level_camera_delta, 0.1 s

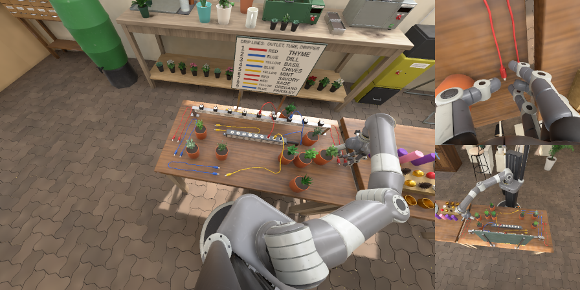R 770 807 359, 8 98 -19, 89 -15 -43, 23, tips 0 -25 158, 30 10 184, 0 22 160, -30 13 187. Base. Head 35 61. Camera 857, 0 87 49, 100 0 0

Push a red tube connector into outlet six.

R500504500500500500501t500501499i500486494m500500500r500494498 B500500500
